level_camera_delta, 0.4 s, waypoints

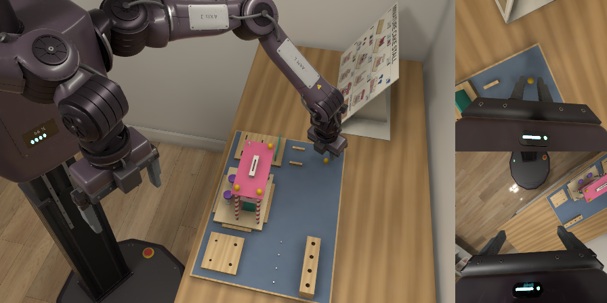R -176 594 403, 0 100 0, 70 0 72, 110. L 290 1059 886, 20 96 21, 72 0 -69, 25. Base. Camera 1114, -2 76 65, 100 2 0

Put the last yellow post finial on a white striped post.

R500500500500500500500 L498525499 B500500500
